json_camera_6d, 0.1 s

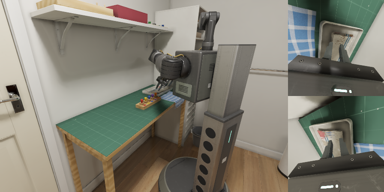R 275 -134 1578, -39 72 58, 69 64 -33, 22. L 142 -75 1416, -39 71 58, -69 -64 33, 22. Base. Camera 1263, 0 -94 -34
{"right": {"position": [0.275, -0.134, 1.578], "rotation": [0.607, -0.275, 0.746, 0.694, 0.641, -0.328], "gripper": 0.022}, "left": {"position": [0.142, -0.075, 1.416], "rotation": [-0.610, 0.277, -0.742, -0.691, -0.643, 0.329], "gripper": 0.022}, "base": [0.000, 0.000, 0.000]}

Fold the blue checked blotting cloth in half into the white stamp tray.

{"right": {"position": [0.267, -0.157, 1.562], "rotation": [0.593, -0.280, 0.755, 0.717, 0.611, -0.336], "gripper": 0.035}, "left": {"position": [0.138, -0.097, 1.398], "rotation": [-0.593, 0.280, -0.754, -0.714, -0.616, 0.333], "gripper": 0.035}, "base": [0.000, 0.000, 0.000]}
